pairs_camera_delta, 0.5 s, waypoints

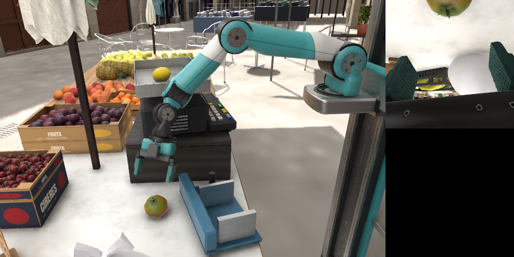R -120 141 913, -19 98 1, 95 18 -26, 94. Camera 653, -3 -91 -42

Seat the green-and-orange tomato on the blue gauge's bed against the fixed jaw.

position x=+3 y=+82 z=+38 rotation rx=-5.0 ry=+0.9 rz=+0.9
